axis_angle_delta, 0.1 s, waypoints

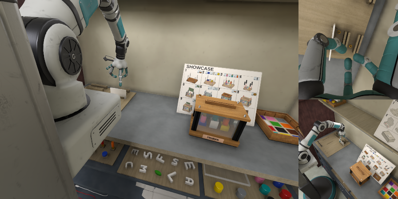R 740 187 152, 12 22 -97, 78 -62 -4, 22, tips 0 -19 133, 113 -36 129, 11 15 133, -11 15 133, -111 -36 131. Base. Camera -142 -256 486, 87 20 -46, 25 -97 6

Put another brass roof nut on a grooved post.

position: 3.4 10.2 -2.8; rotation: -0.03 -0.29 0.96 23.8; gripper: 2.2; thumb: 0.0 0.1 0.0; index: 0.0 0.0 0.0; middle: 0.0 0.0 0.0; ring: 0.0 0.0 0.0; little: -0.1 0.0 -0.1
base: 0.0 0.0 0.0
